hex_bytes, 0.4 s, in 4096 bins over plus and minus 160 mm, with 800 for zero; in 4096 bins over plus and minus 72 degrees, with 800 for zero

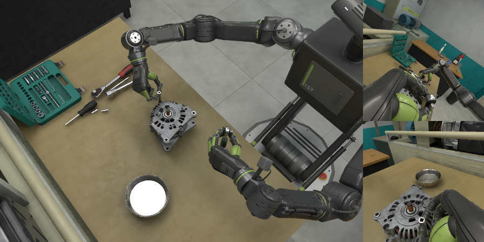R -88 1074 683, 62 75 -25, -36 -1 -93, 1, tips 18 35 106, 19 57 108, 7 44 65, -10 42 58, -22 42 52. L 117 865 425, 16 35 92, 98 1 -18, 7, tips 13 -35 124, 23 -58 125, 6 -57 126, -10 -43 56, -22 -42 51. Camera 1968, -1 88 47, 100 1 0

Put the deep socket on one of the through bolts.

7CA7FF8448068217F7FFC800800800800800800800800800800800800800800800800800800800800800FFF800800800800800800800800800800800800800800800
